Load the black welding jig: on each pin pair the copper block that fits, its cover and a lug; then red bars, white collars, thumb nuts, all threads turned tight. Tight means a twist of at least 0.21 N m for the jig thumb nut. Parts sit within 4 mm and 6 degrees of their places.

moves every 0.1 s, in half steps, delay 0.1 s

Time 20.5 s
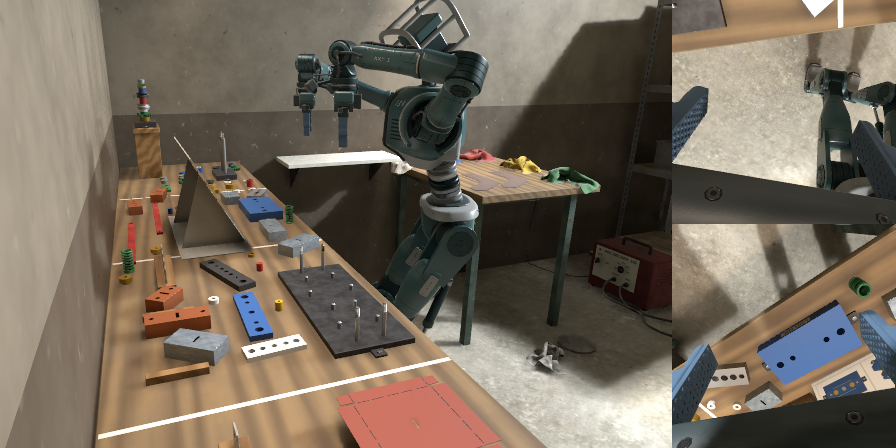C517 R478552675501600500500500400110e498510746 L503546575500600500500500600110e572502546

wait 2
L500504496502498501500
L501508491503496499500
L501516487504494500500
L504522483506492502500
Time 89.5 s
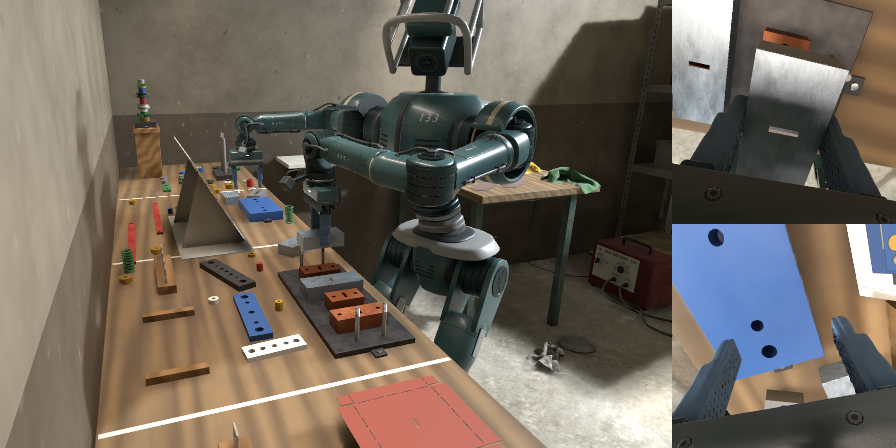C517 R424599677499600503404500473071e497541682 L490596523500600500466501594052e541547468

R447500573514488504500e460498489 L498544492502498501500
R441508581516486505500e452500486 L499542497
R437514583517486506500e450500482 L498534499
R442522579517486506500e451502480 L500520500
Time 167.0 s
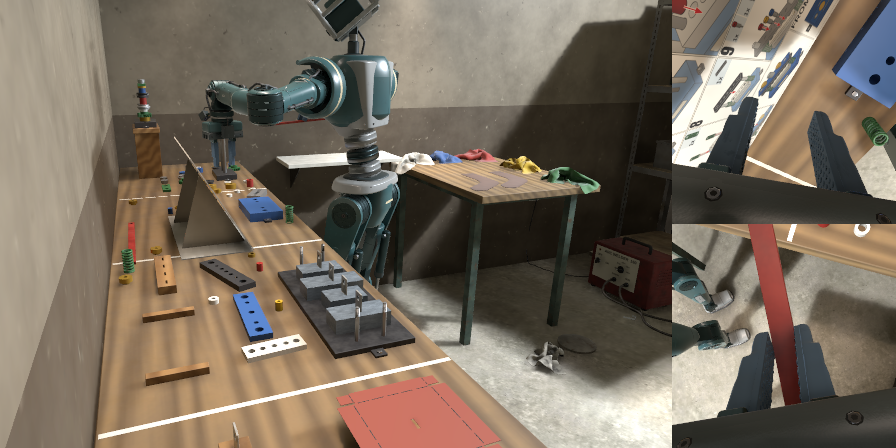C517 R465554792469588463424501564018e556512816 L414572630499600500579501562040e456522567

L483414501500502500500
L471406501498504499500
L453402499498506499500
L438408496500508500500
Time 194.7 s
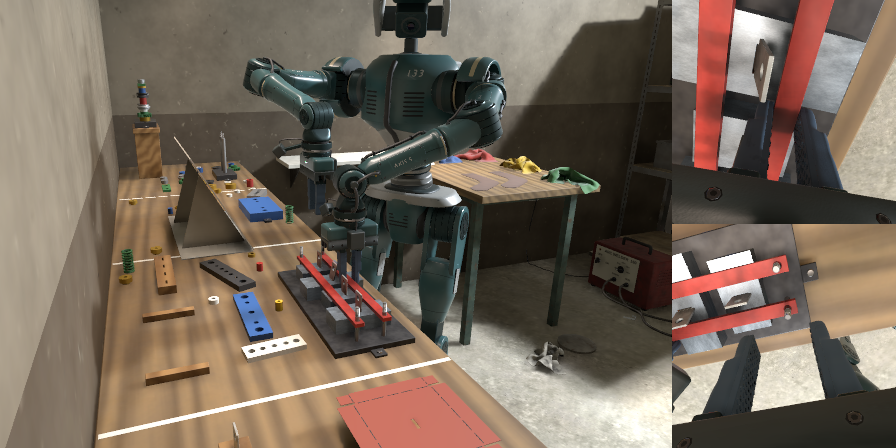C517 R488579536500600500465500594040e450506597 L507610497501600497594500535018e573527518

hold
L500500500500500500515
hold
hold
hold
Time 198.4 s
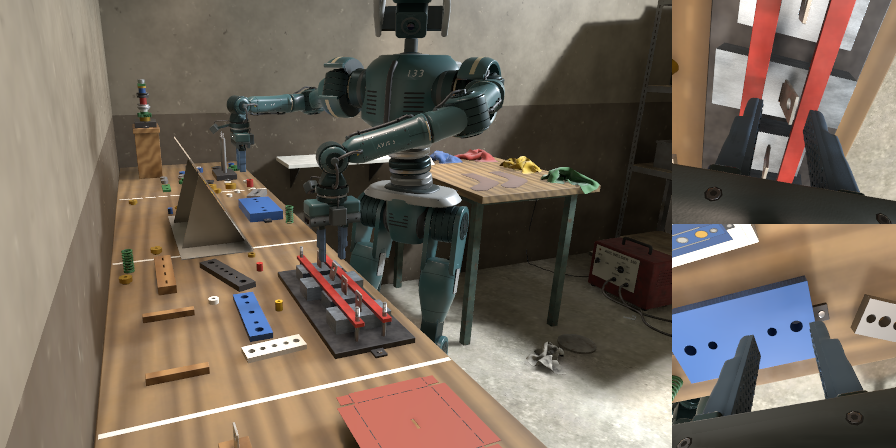C517 R418586683501600500465500594040e479530727 L497599503500600499594500535033e567522519

R455520600
R455522600502500501500e492502497
R456528598e484504495
R456532595e475508491
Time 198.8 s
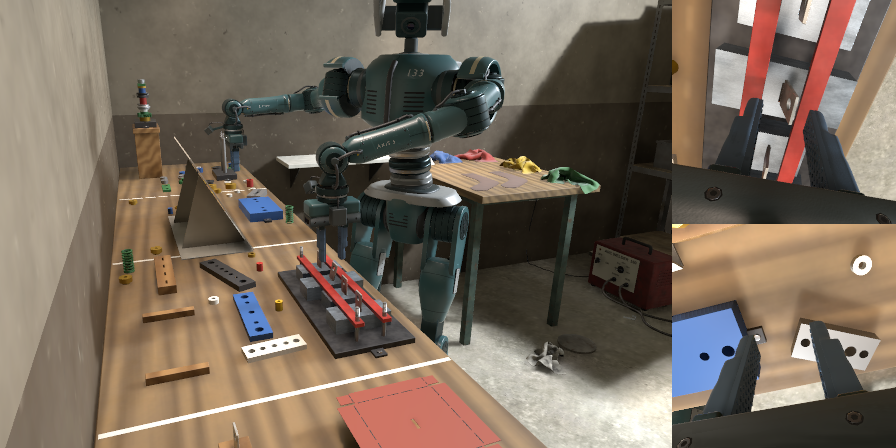C517 R408591707500600500466500594040e479530727 L497599503500600499594500535033e567522519

R459540590503498499500e470508488
R462550578e463512484
R473558557e467516484
R484560528e478520486
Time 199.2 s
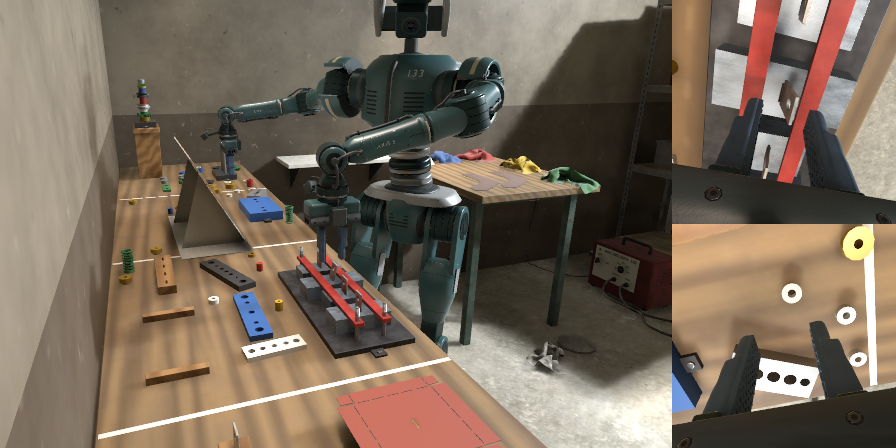C517 R400599723501600501465500594040e474532725 L497599503500600499594500535033e567522519

R495548508
hold
hold
hold
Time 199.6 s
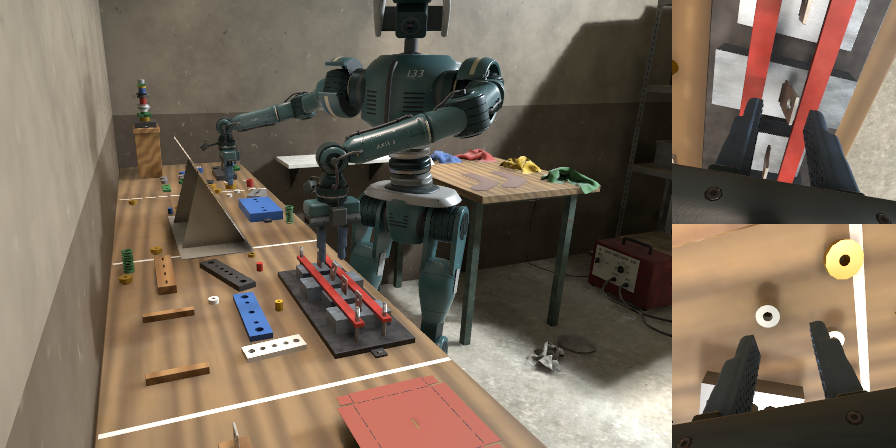C517 R398608727500600501465499594040e471535723 L497599503500600499594500535033e567522519

R500518488497500501500 L498512499
R500536478494500501500 L498522499502500501500
R500540481 L498528499
R499534490 L500526500
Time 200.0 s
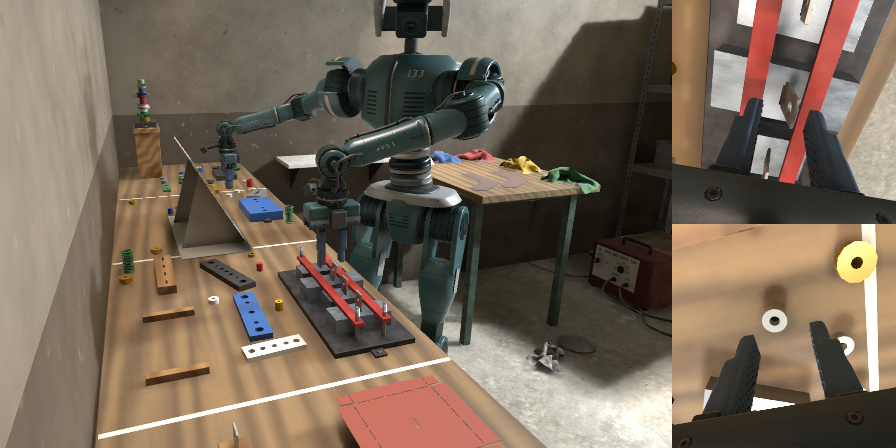C517 R398613724500600499465501594040e470537722 L497602503500600500594500535033e567524520

R499530497 L500522500
R499526497 L500518500
R500518500 L500510500
R500512500
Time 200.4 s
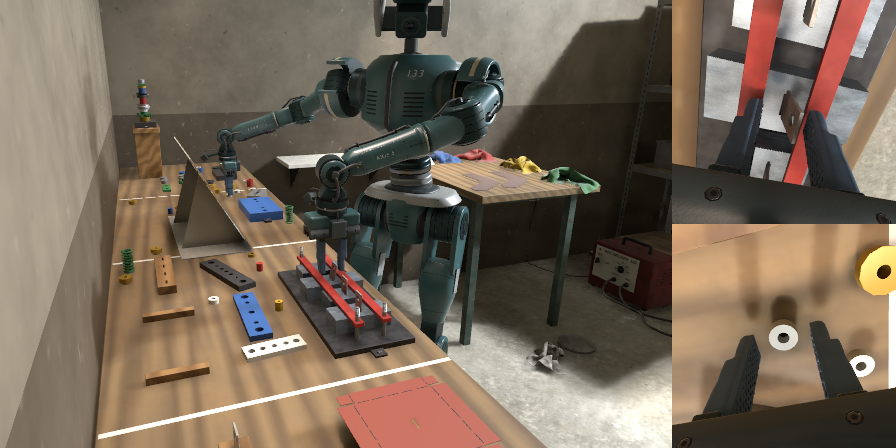C517 R398618723500600499465501594040e469538721 L497606503500600500594500535033e566526520

hold
hold
hold
R500500500498500499460 L500500500500500500467
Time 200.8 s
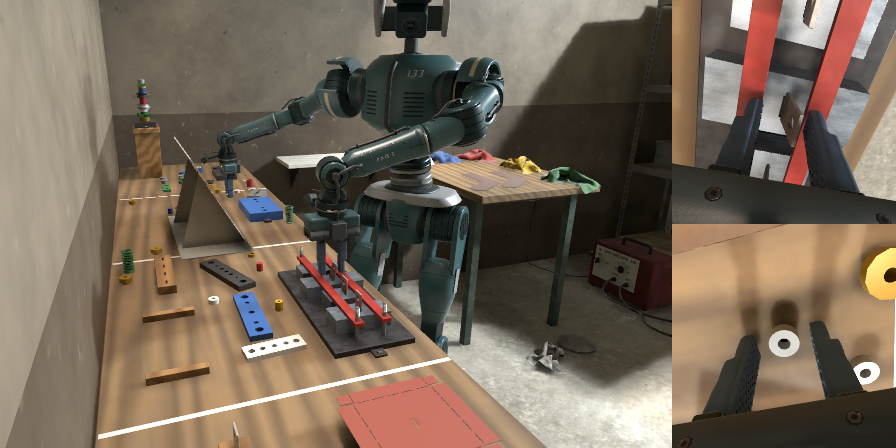C517 R398620723500600498465501594040e469539721 L497606503500600500594500535033e566526520

hold
hold
hold
hold
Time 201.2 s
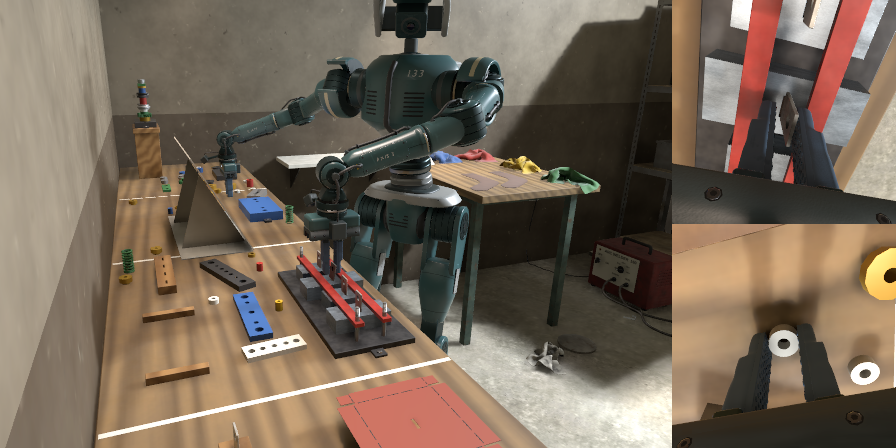C517 R398620724500600498465502594022e469539720 L497606503500600500594500535009e566526520

hold
hold
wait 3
L500500500500500500533
hold
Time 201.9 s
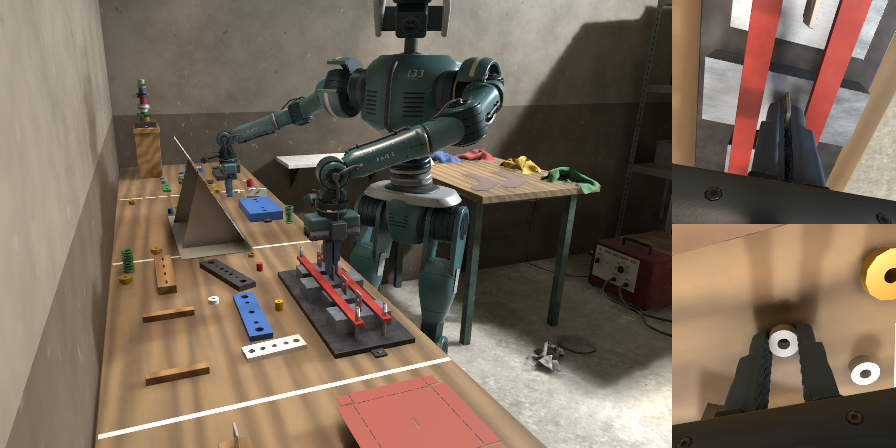C517 R398620723500600498465502594021e469539720 L497606503500600500594500535002e566526520

hold
hold
hold
hold
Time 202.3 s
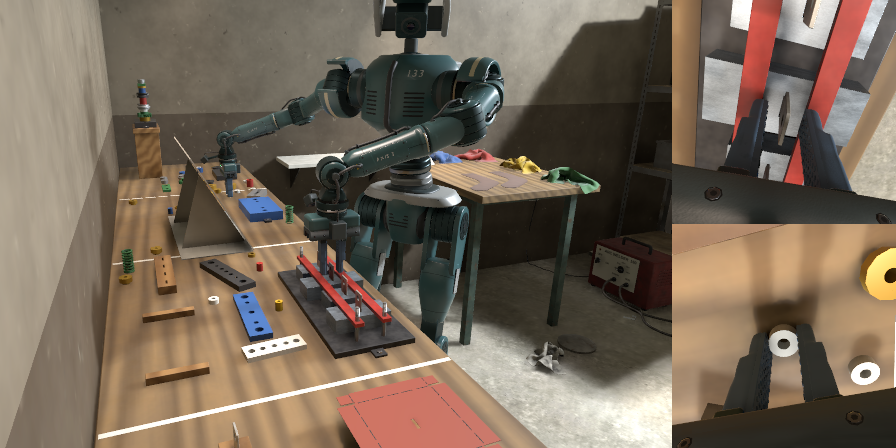C517 R398620723500600498465502594021e469539720 L497606503500600500594500535034e566526520

hold
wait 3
R500470500e506494506 L500484500
R498438499e516482512 L501468498
R503414495 L508458498
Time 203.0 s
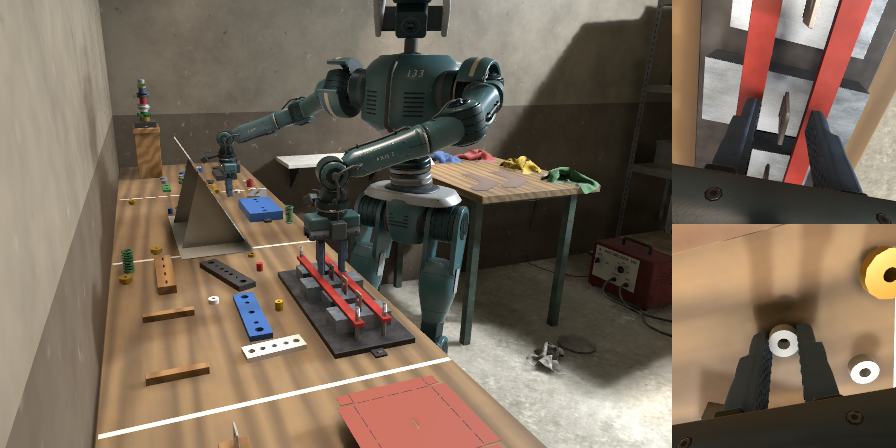C517 R398616723500600498465502594021e470538722 L497604503500600500594500535035e567525520

R510410485 L519462496
R524430451e530476519 L538472489e540474483
R538456418e535492515 L554484482
R547476400e535498513 L565494480
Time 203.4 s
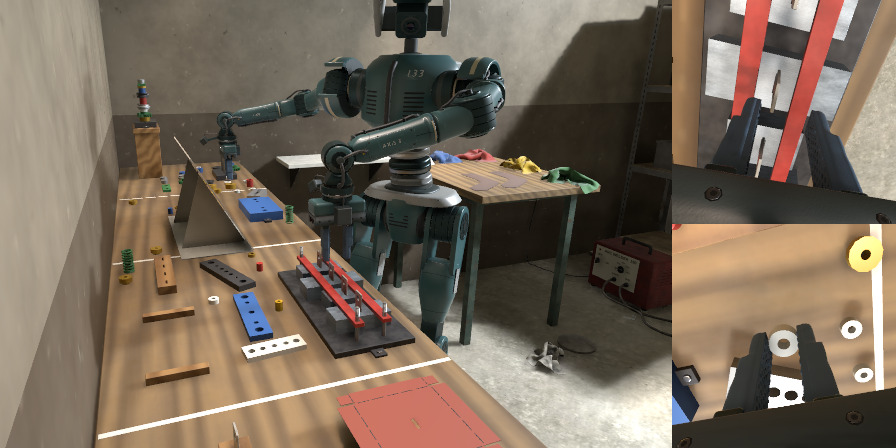C517 R400601719500600498465502594021e474532725 L501598502500600500594500535035e571521518

R549482396499500502500e530500509 L567498481500500500500
R551488395e520502506 L568500482
R551490395e509504501 L567500481
R549492394e498502499 L567502481
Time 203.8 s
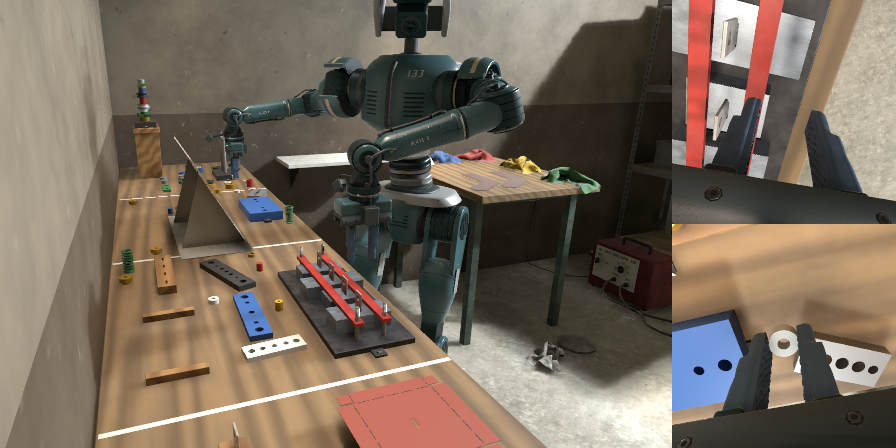C517 R411596699499600499465501594021e480532727 L515597498500600500594500535035e585518514

R549492394e488500497 L567504481
R549490394e480502494 L567506481
R551492395498500499500e470502491 L567506481
R549492394e459506483 L565508480
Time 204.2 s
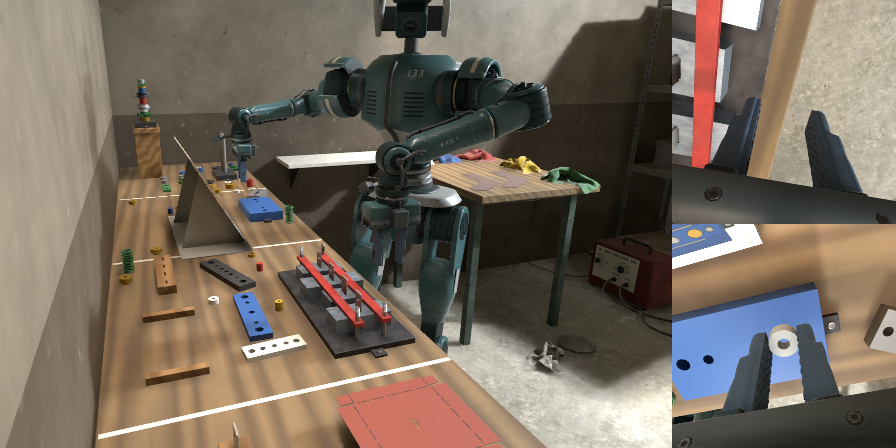C517 R422594677500600499465501594021e478533726 L529598494500600500594500535035e597517513

R550494392e448502481 L565510480
R549492394497500501500e437498472 L560510481
R549492394 L555510485
R549492394e405464451 L546512487
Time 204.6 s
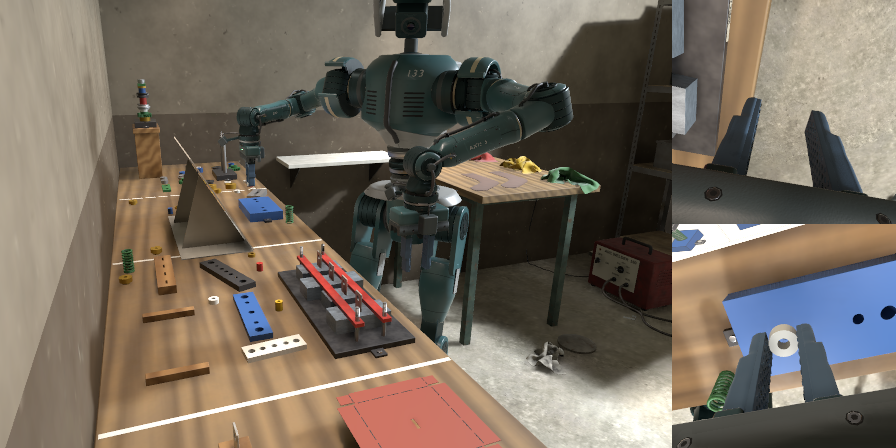C517 R432592655500600498465501594021e468533722 L542599490500600500594500535035e609517514

R549494394e388438431 L538514489
R552496393e381426408 L525514490
R553496391497500501500e388436389 L515512495
R554496390e403454374
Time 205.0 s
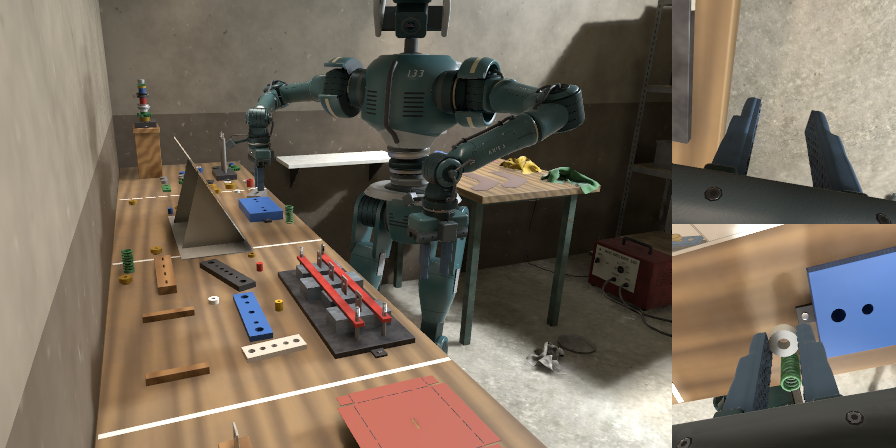C517 R443591634500600499465501594021e446522708 L550602488500600500594500535035e614518515

R553496391e417464362
R552496393498500499500e434472354
R552496393e453476351
R552496393e470482350
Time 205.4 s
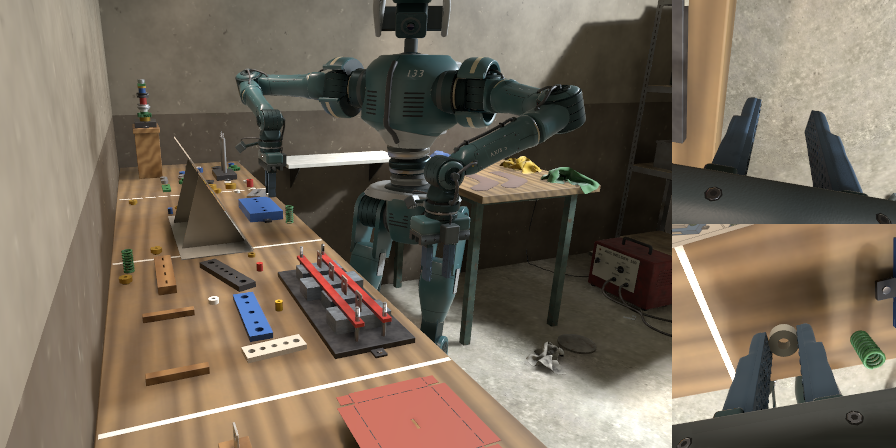C517 R454590612499600499465501594021e428513679 L551603487500600500594500535035e615519515

R552496393e484488357
R553498394498500499500e499492364
R553498394e512490365
R553498394
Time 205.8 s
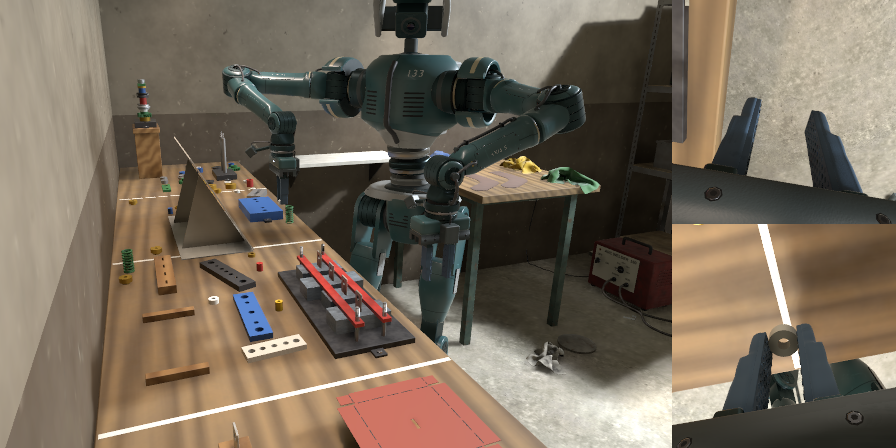C517 R465590590499600499465501594021e424510649 L551603487500600500594500535035e615519515

R553498394
R552502396
R551502397
R551504397
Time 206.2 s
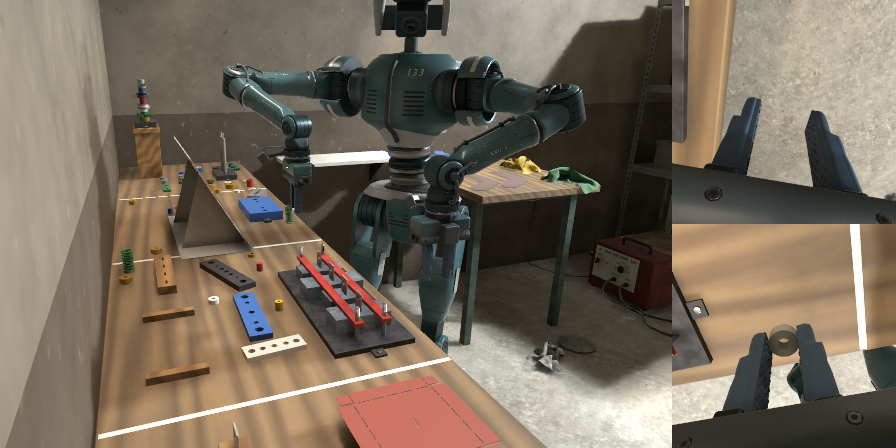C517 R475590569499600499465501594021e430511623 L551603487500600500594500535035e615518515

R551504397e557512411
R549506401e564510415
R545510408
R536516425
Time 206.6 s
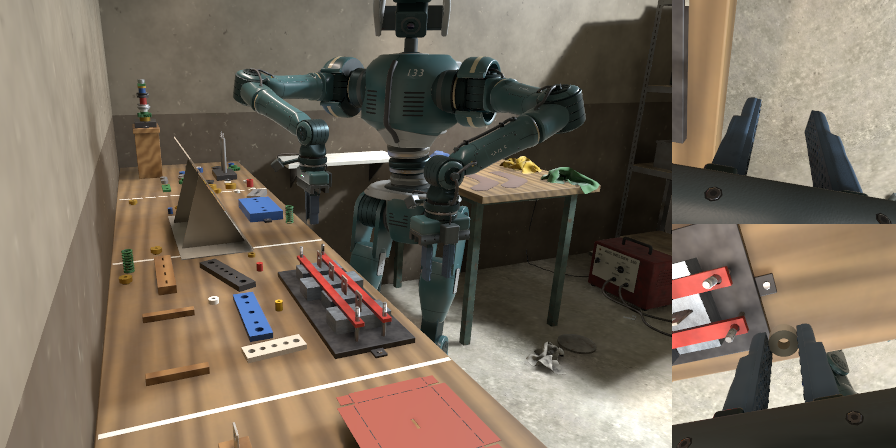C517 R487591545499600499465500594021e446514600 L551603487500600500594500535035e615519515

R527520443
R513514468
hold
hold
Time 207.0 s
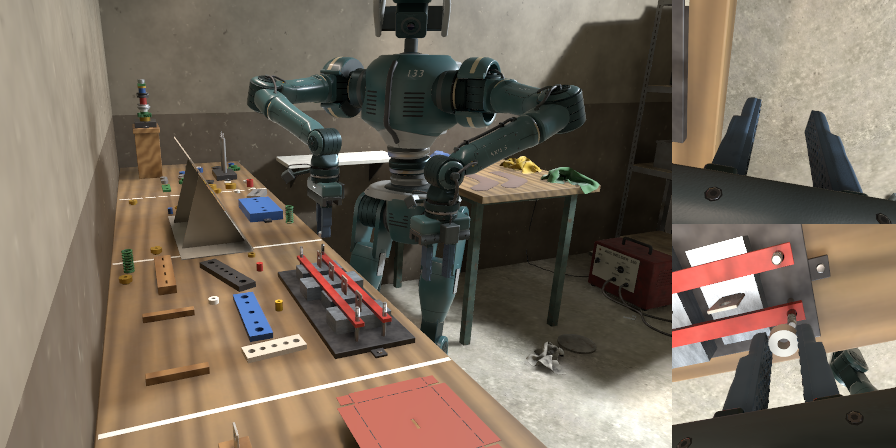C517 R492594535499600499465501594021e452517594 L551603487500600500594500535035e615518515

hold
hold
R498510506503500499500
R499520513
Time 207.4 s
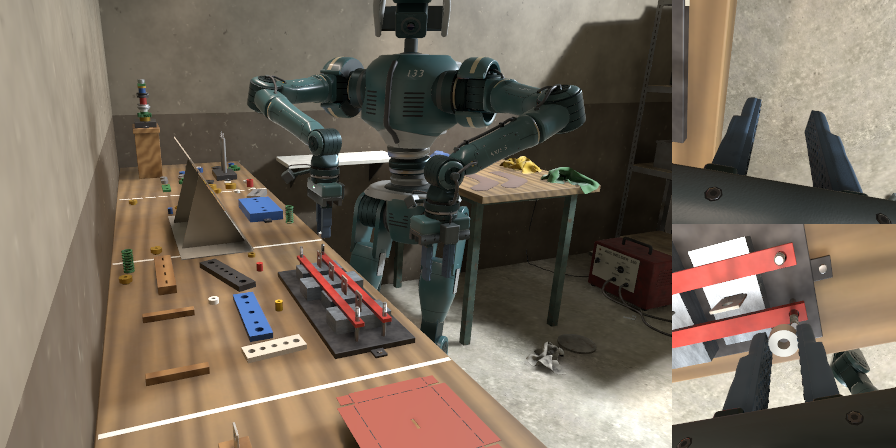C517 R492594535499600499465501594021e452517595 L551603487500600500594500535035e615518515

R499522513503500499500
R498518506503500499500
R499512502
R499510502
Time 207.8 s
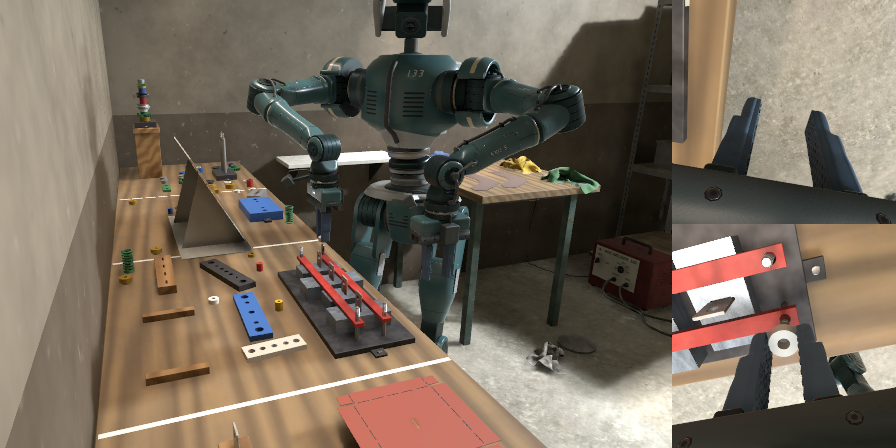C517 R492598537500600501465499594021e452519595 L551603487500600500594500535035e615519515

R500510500
R500510500
hold
R500502500
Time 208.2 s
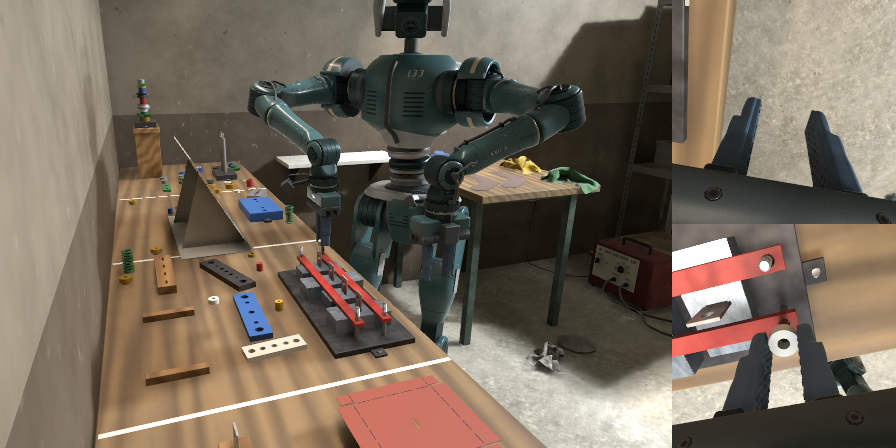C517 R492600537500600501465499594021e452520595 L551603487500600500594500535035e615519515

hold
hold
R500510500
R500518500
R500520500
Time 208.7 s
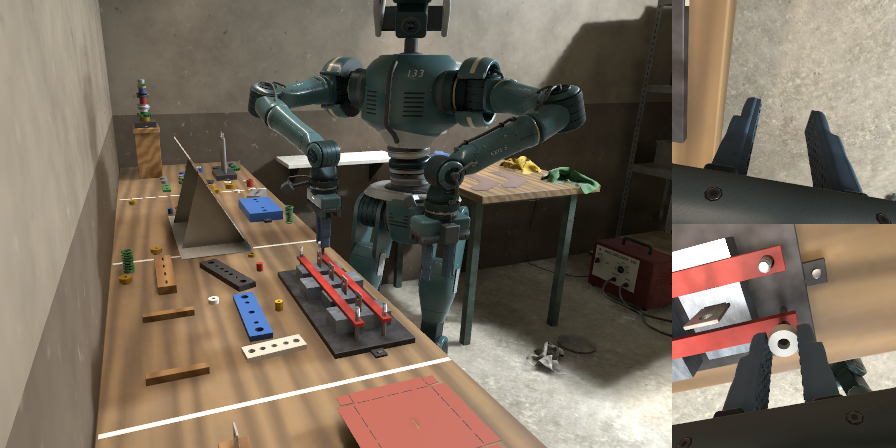C517 R492601537500600501465499594021e452521595 L551603487500600500594500535035e615518515

R500516500
R500512500
R500508500
R500512500
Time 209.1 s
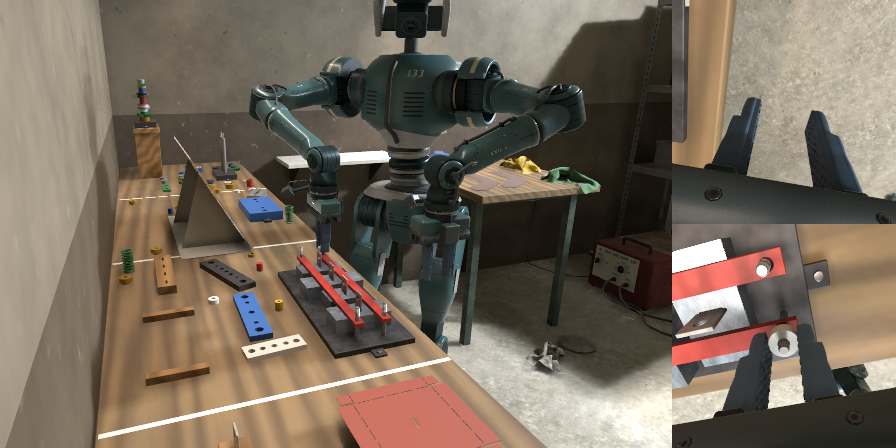C517 R492604537500600501465499594021e453523594 L551602488500600500594500535035e615518515

R500518500
hold
hold
hold
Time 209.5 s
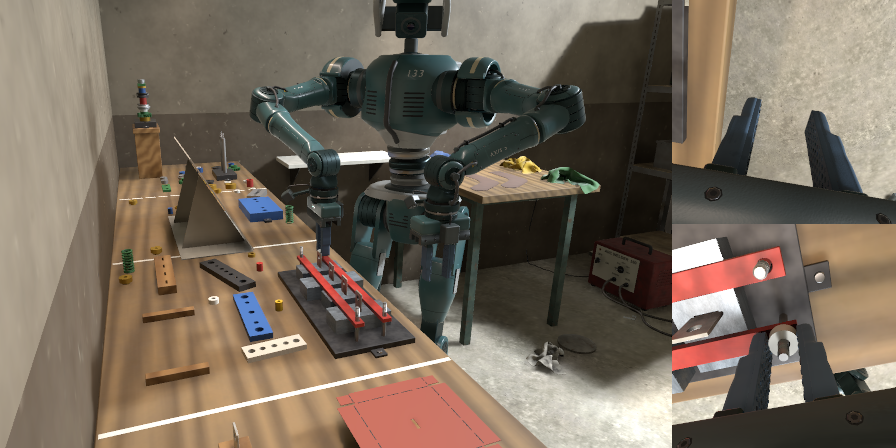C517 R492606537500600501465499594021e453524594 L551603487500600500594500535035e615519515

hold
R500500500500500500519
hold
hold
hold
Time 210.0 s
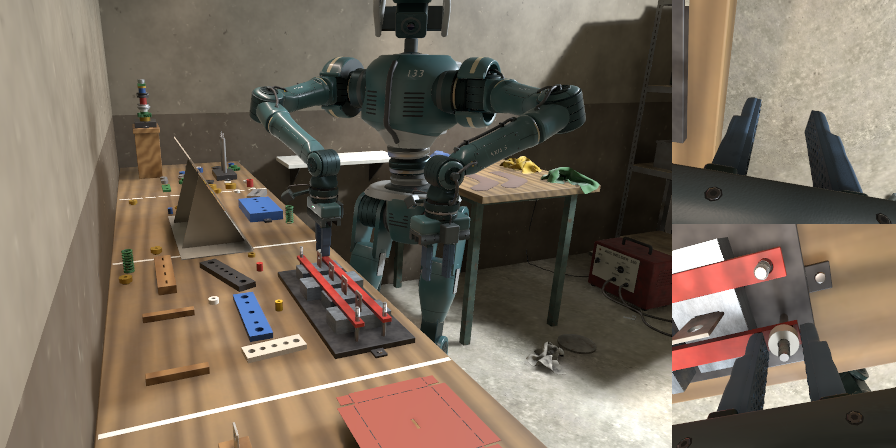C517 R492606537500600501465499594031e453524594 L551603487500600500594500535035e615519515

R500500500
hold
R500484500
R498458499
R490448520500502500500
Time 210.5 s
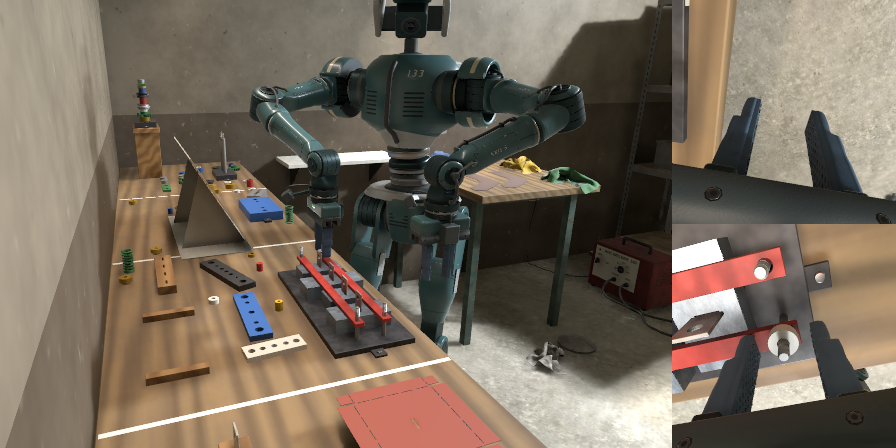C517 R492605537500600501465499594040e453523594 L551603487500600500594500535035e615519515

R475464558
R460482588500504500500 L500500500
R454492601500506500500
R455496604500506500500e437478581
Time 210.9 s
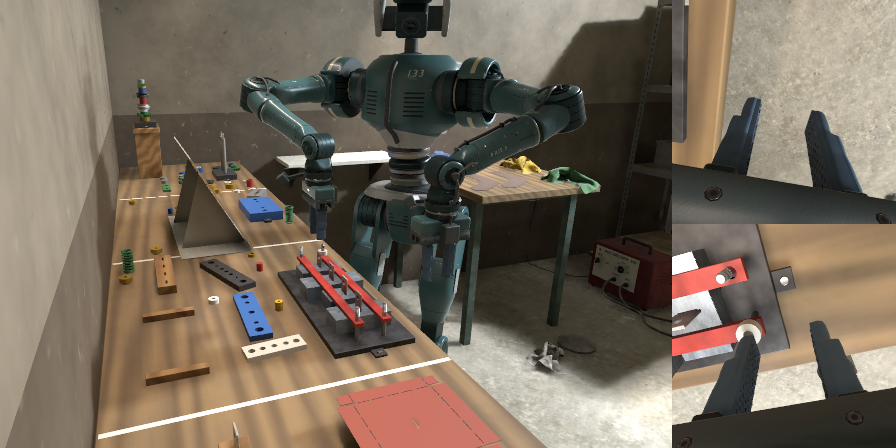C517 R486597550500600501467499594040e440517606 L551603487500600500594500535035e615519515

R454498606e445482586
R454500606502504501500e448484593
R454500606503506499500e455490597
R457500605503506499500e460492603
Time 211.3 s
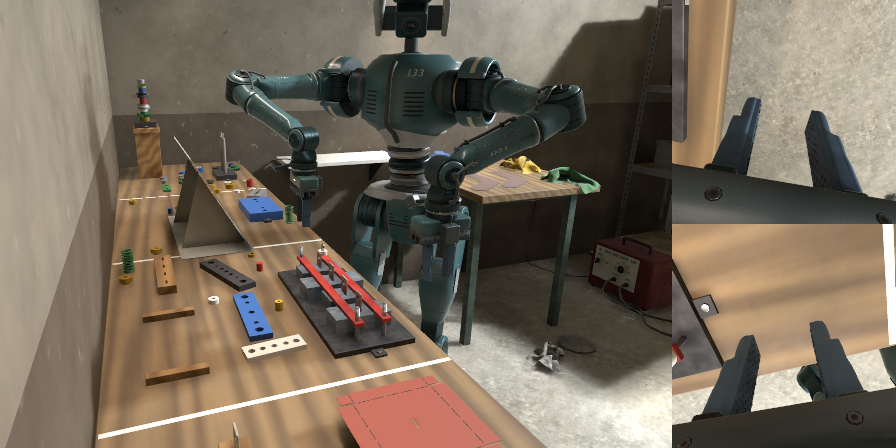C517 R477596572500600500471500596040e429513625 L551603487500600500594500535035e615518515

R455500604500504500500e469492608
R454500606500504500500e477496618
R454500606502506501500
R454502606502506501500
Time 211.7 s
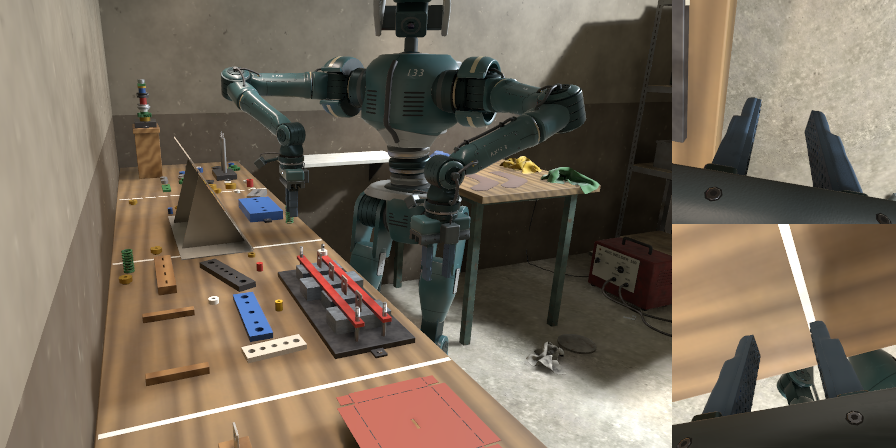C517 R469596591500600500473500596040e425512644 L551602487500600500594500535035e615518515

R454502606502504501500
R454502606502504501500
R453502607502506501500
R454502609503506499500
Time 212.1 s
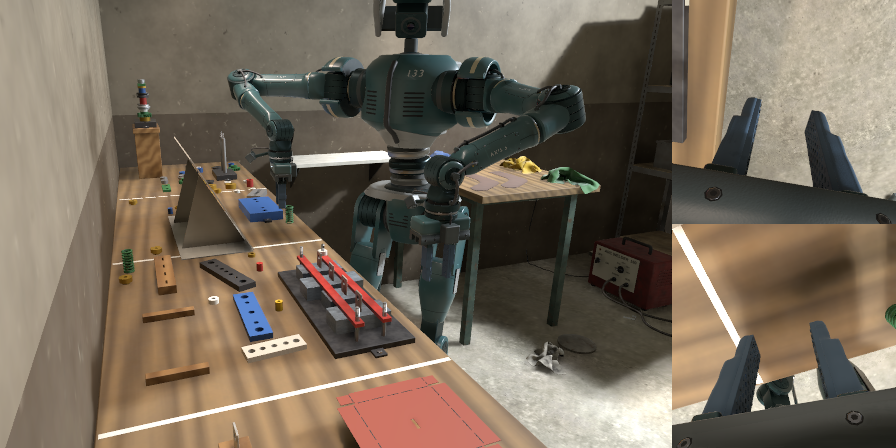C517 R458597615500600500477500597040e429515682 L551603487500600500594500535035e615519515

R454502609503506499500
R454502609502506501500
R454502609502506501500
R456502610
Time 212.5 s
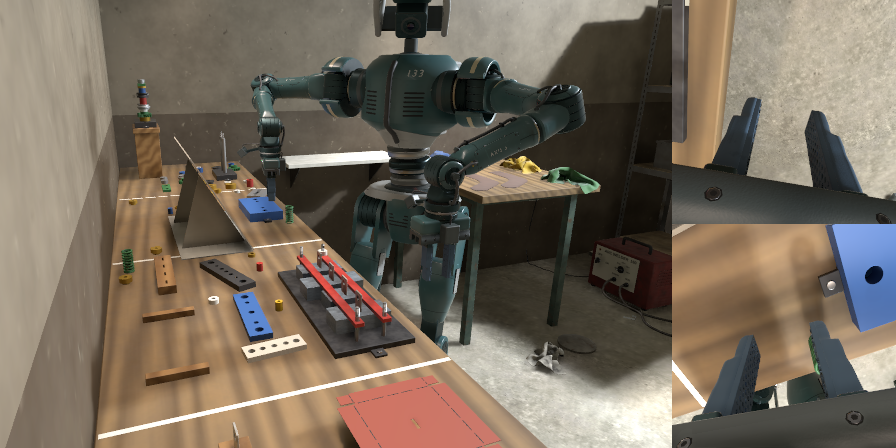C517 R449597637500600500481500598040e448519711 L551603487500600500594500535035e615519515

R456502610503504499500
R454502609502506501500
R456502607502506501500e587490546
R456504607502504501500e577492535
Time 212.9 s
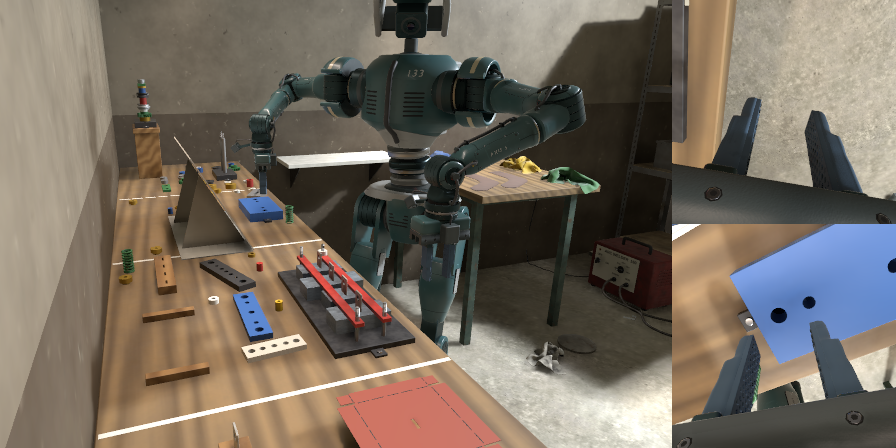C517 R441597656500600500485500599040e464517722 L551603487500600500594500535035e615519515

R457504605503504499500e564492526
R457502605500506500500e552486519
R457502605500506500500e544490514
R457502608502504501500e534496510
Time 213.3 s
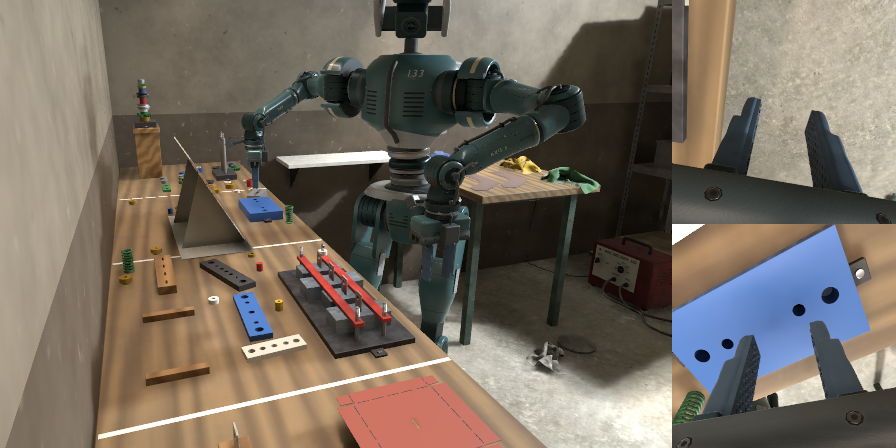C517 R430598680500600500489500599040e480515729 L551603487500600500594500535035e615519515

R457504605502504501500e523500505
R457504605500504500500e512502503
R457504605501506498500e504508500
R457506605
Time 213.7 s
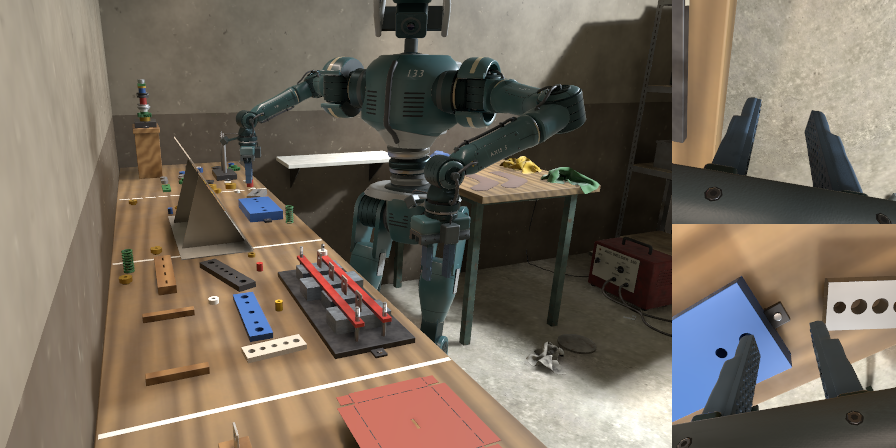C517 R422599699500600500492500600040e484515730 L551603487500600500594500535035e615519515

R458506603502504501500
R458506603502506501500e482516495
R458506603
R457508601500504500500
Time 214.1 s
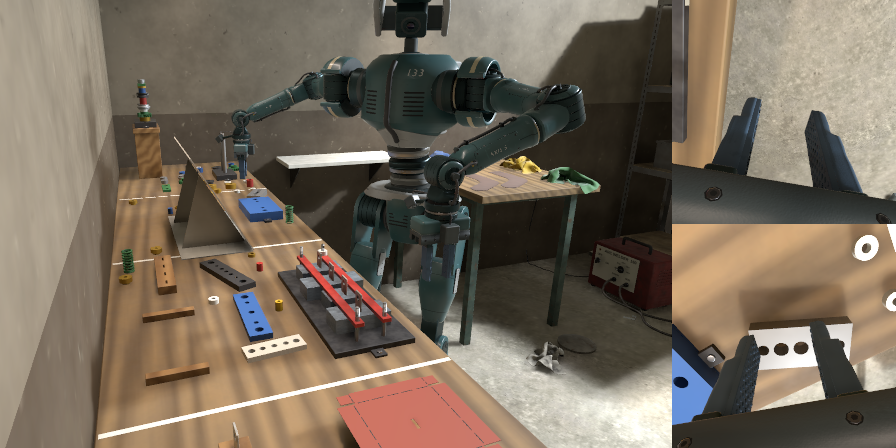C517 R412601724501600500496500600040e480519729 L551603487500600500594500535035e615519515

R459510597500506500500
R469522578
R483536546
R492536521
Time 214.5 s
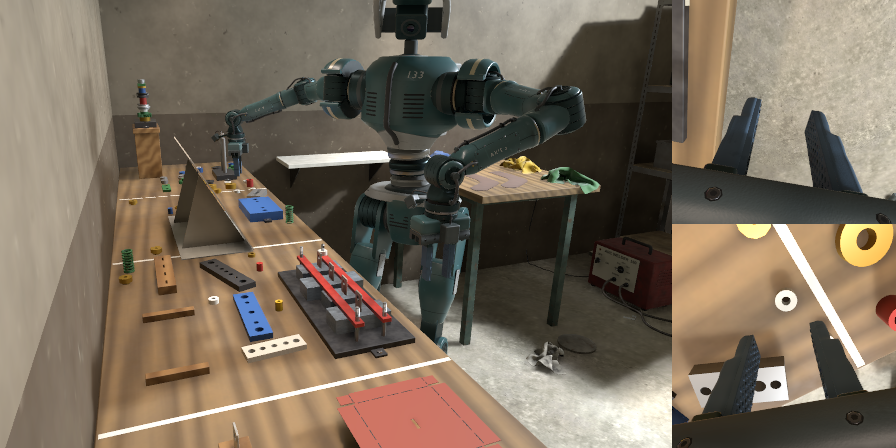C517 R404604742500600500499500600040e471523726 L551603487500600500594500535035e615519515

hold
hold
hold
hold
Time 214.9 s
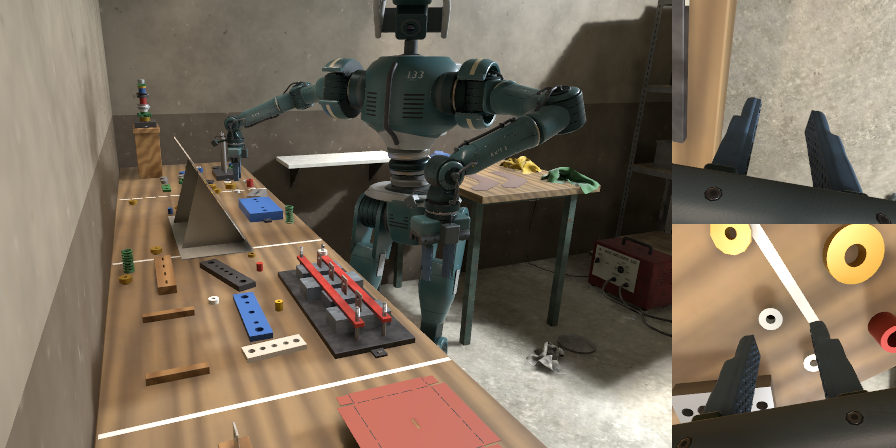C517 R403608743500600500499500600040e470525725 L551603487500600500594500535035e615519515

R499520490
R497536482497500501500
R496542483494500501500
R498536492
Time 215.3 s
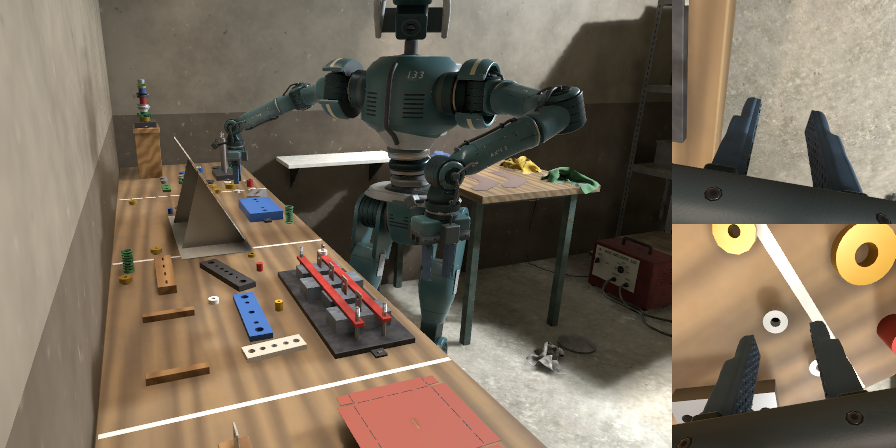C517 R403613741500600499499501600040e469528724 L551603487500600500594500535035e615519515

R500532496
R501526498
R500518500
R500512500
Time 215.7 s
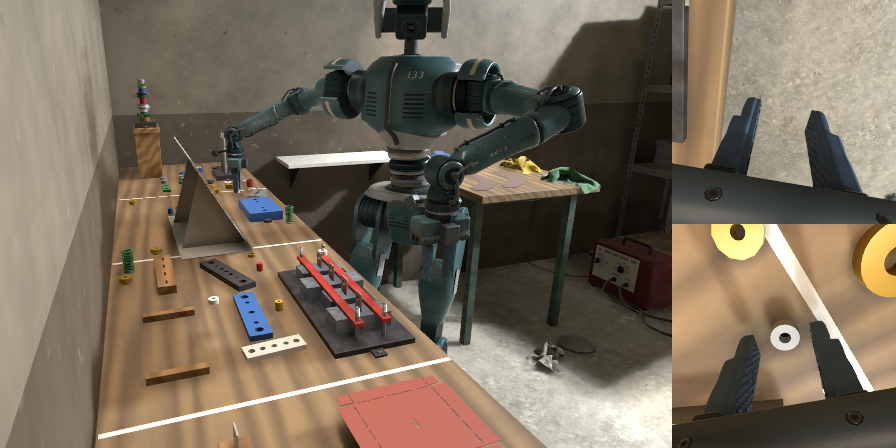C517 R403619740500600498499502600040e468531723 L551603487500600500594500535035e615519515

R500508500
hold
hold
hold
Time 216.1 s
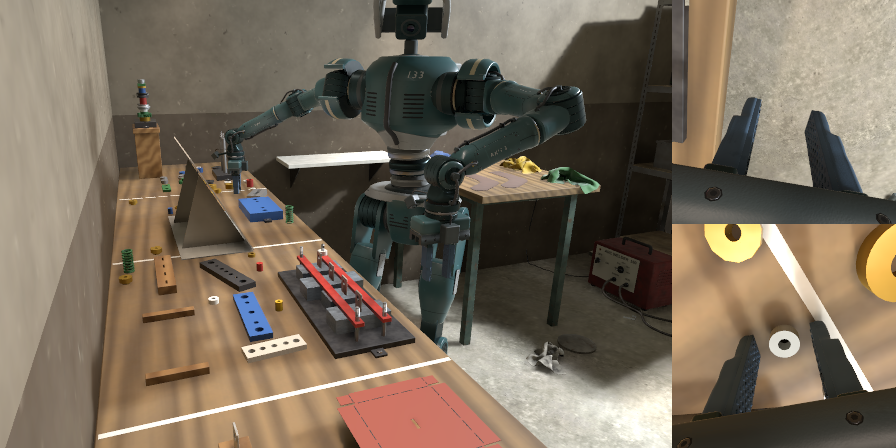C517 R403620740500600498499502600040e467531722 L551603487500600500594500535035e615519515

R500498500500500500460
hold
R500500500
hold
hold
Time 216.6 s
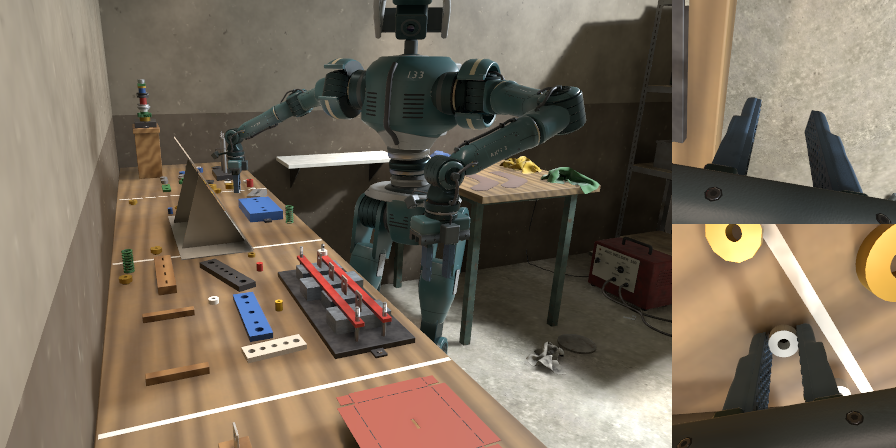C517 R403620740500600498499502600021e467531722 L551603487500600500594500535035e615519515

hold
R500484500
R500456500
R501430498e525462516
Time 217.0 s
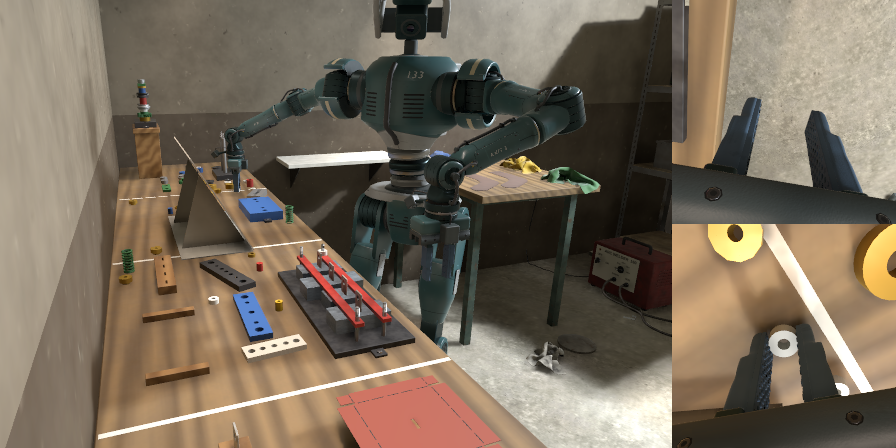C517 R403616740500600498499502600020e468529724 L551603487500600500594500535035e615519515

R504410490e526454519
R512418467e535452520
R524444430e540456519
R534470403e540466516
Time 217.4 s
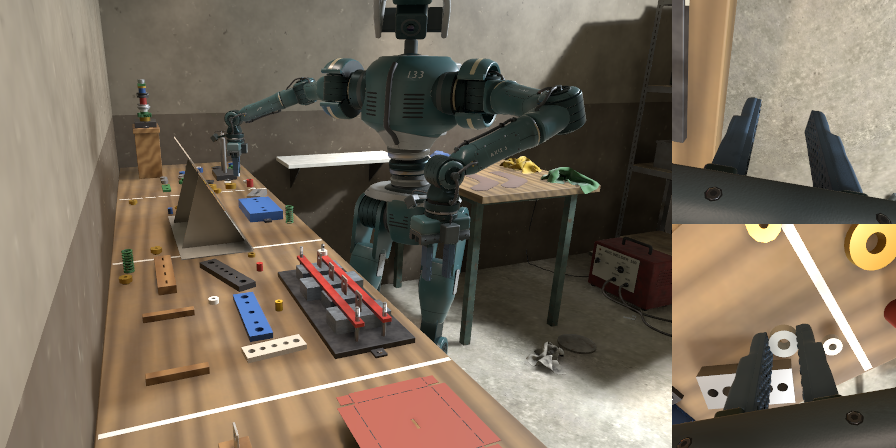C517 R405601736500600498499502600020e473521727 L551603487500600500594500535035e615519515

R536480392e535470513
R537486391e525478506
R538490389499500502500e518480505
R538490389e506486502
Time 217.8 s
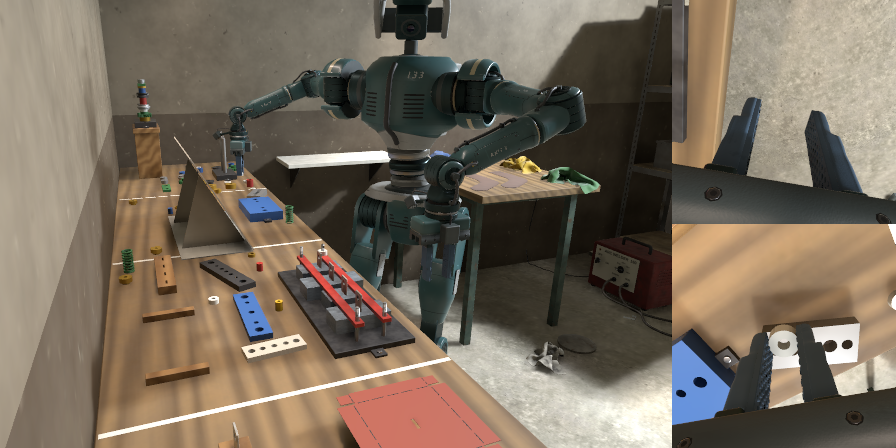C517 R412597713500600499499501600020e480515729 L551603487500600500594500535035e615519515

R538490389e500486500
R538492389e486490496
R538494389498500499500e480498494
R538490389e472502492
